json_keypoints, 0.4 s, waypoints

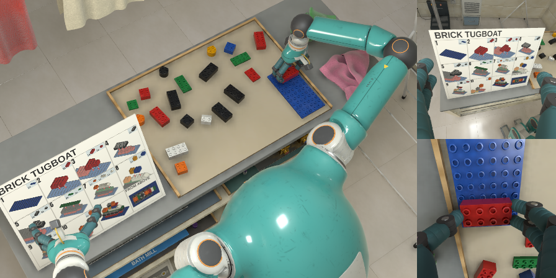R 402 -465 53, 1 1 -100, 15 99 1, 57, tips 0 -37 145, 12 37 146, -12 37 146. L 328 426 380, 73 -37 -58, -38 -92 11, 126, tips 0 75 145, 12 -74 147, -12 -74 147. Base. Camera -225 591 1720, 32 -36 -87, -68 -73 5
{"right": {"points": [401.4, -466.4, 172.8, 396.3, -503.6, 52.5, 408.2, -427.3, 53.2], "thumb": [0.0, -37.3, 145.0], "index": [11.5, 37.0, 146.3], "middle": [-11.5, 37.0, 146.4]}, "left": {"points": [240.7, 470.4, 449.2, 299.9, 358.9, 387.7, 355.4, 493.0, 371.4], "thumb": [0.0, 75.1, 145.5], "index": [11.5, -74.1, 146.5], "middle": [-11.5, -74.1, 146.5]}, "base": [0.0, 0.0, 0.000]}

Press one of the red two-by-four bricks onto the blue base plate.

{"right": {"points": [398.6, -464.4, 168.0, 394.6, -494.4, 47.8, 404.6, -433.0, 48.2], "thumb": [0.0, -6.6, 136.0], "index": [11.5, 12.4, 141.3], "middle": [-11.5, 12.4, 141.3]}, "left": {"points": [240.5, 470.7, 449.1, 299.8, 359.2, 387.5, 355.3, 493.4, 371.2]}, "base": [0.0, -0.1, 0.000]}
